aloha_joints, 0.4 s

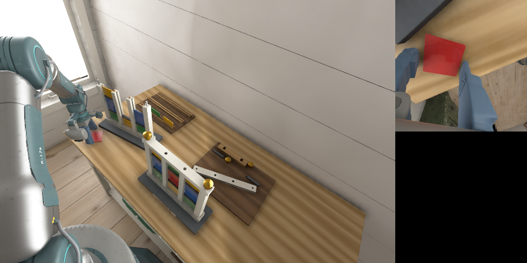R joints -54 55 86 1 48 -81, 372 481 756, -10 -11 -99, -70 -70 15, 79. Torso joints 144. Base. Camera 141 -202 1500, 60 32 -73, 56 -82 11
[-0.949, 0.964, 1.493, 0.014, 0.831, -1.422, 0.88, 0.144, 0.000, 0.000, 0.000]

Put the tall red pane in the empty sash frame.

[-0.948, 0.974, 1.484, 0.016, 0.833, -1.425, 0.88, 0.144, 0.000, 0.000, 0.000]
